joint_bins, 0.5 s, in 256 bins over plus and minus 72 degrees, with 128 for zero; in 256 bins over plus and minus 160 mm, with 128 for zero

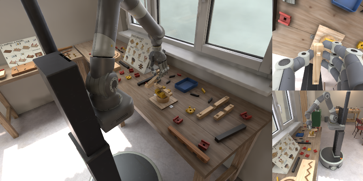R joints -25 24 -14 115 -11 56 74, 507 89 181, -8 -7 -99, 19 -98 6, 18, tips 0 -20 175, 30 21 178, 0 21 177, -30 21 178. Torso joints 794. Base. Camera -184 -590 754, 47 66 -58, 76 -64 -11

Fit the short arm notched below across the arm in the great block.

139 137 121 122 137 126 135 6 128 128 128 128 128 127 128 128 128 128 128 128 128 128 128 128
